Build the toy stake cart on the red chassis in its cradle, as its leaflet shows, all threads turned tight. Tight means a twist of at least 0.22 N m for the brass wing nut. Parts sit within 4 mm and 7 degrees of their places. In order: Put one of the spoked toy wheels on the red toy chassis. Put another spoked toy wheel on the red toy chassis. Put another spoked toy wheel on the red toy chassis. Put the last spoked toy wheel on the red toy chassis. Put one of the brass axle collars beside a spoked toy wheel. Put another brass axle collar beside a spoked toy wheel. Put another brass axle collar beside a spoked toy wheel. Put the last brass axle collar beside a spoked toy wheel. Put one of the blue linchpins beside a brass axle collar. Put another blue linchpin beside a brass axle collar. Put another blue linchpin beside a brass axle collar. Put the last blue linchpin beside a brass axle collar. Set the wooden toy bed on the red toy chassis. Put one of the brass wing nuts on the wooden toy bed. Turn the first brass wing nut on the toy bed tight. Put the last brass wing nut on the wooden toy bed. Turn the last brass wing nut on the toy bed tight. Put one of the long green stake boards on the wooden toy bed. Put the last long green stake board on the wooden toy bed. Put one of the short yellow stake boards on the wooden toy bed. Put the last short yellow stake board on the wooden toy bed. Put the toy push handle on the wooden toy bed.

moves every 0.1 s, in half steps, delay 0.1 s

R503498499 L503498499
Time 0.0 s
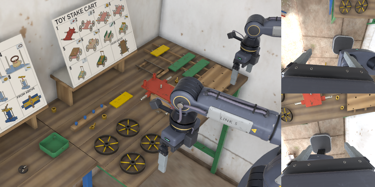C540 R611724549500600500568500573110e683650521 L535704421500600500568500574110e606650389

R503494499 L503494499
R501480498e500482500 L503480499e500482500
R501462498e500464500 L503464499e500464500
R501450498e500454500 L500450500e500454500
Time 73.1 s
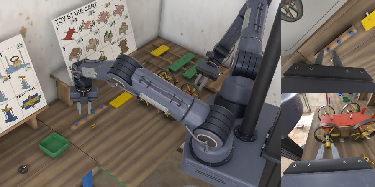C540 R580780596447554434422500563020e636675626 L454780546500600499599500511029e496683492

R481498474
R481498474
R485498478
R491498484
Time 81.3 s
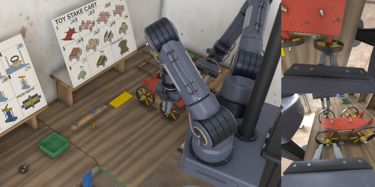C540 R579775596447554434422500563033e636670624 L542776550500600500578500437011e524655505

hold
hold
hold
L503498499
L501490496
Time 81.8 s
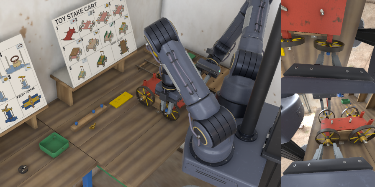C540 R579775596447554434422500563033e636670624 L542776550500600500578500437024e523655505

L499474496
L492456493500498500504
L484440490500496500500
L460450492502488501500
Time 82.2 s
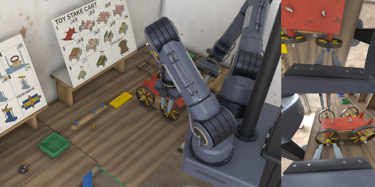C540 R579775596447554434422500563033e636670624 L541769549500600500578500438024e523653501

L425482501500472500500
L398512507500462500500
L389522510500458500500
L391524508500458500500
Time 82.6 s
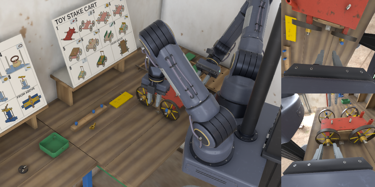C540 R579776596447554434422500563033e636671624 L524767550500600500589500455028e520652494

L389522508500456500500
L389524508500456500500
L391522508501458503500e463544502
L389522508501458503500
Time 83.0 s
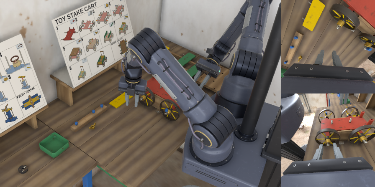C540 R579775596447554434422500563033e636670624 L501772552501600500599499486028e512659495

L391522508499460502500
L393522509500460500500
L393522509502460501500
L407518505502464501500
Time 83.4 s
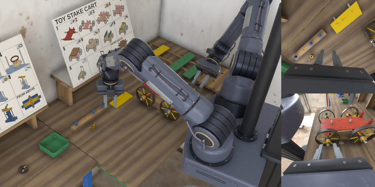C540 R579775596447554434422500563033e636670624 L478777554501600500599499516028e505670496

L427514504501470503500
L446510502501478503500
L468506501500488500500
L483502500500494500500
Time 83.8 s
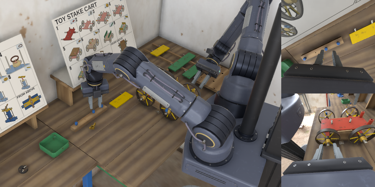C540 R579775596447554434422500563033e636670624 L463780556500600500594500534028e501680499

hold
hold
L501498498
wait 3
L501506496
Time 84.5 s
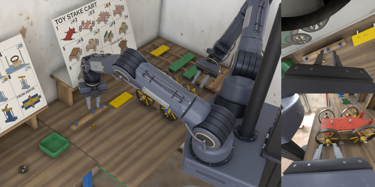C540 R579775596447554434422500563033e636670624 L462780556500600500593500536028e500682500

L501514496
L501522496
L501526496
L501524496
